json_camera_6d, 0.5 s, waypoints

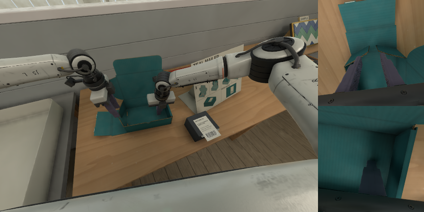R -2 39 635, -8 52 85, 97 -15 18, 0. L -209 22 525, 9 60 80, -22 -77 60, 44. Base. Head -8 52. Camera 1340, 0 -62 -79
{"right": {"position": [-0.002, 0.039, 0.635], "rotation": [-0.218, -0.843, 0.492, 0.972, -0.146, 0.182], "gripper": 0.000}, "left": {"position": [-0.209, 0.022, 0.525], "rotation": [-0.971, 0.229, -0.067, -0.223, -0.769, 0.599], "gripper": 0.044}, "base": [0.000, 0.000, 0.000], "head": [-0.140, 0.908]}

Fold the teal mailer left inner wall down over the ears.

{"right": {"position": [0.001, 0.052, 0.648], "rotation": [-0.218, -0.838, 0.501, 0.973, -0.148, 0.177], "gripper": 0.000}, "left": {"position": [-0.254, 0.045, 0.545], "rotation": [-0.973, 0.216, -0.083, -0.222, -0.765, 0.605], "gripper": 0.044}, "base": [0.000, 0.000, 0.000], "head": [-0.140, 0.908]}
